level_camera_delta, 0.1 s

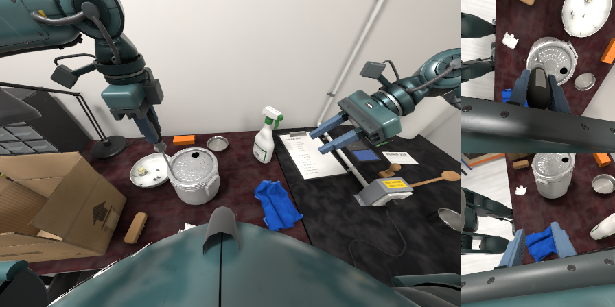R 212 249 269, -71 71 -4, -5 0 100, 42. L -177 227 275, -1 100 0, -9 0 100, 28. Base. Head -2 47. Camera 578, 0 74 68, 100 0 0

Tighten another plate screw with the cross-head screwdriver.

L494505499501500500473 B500500500
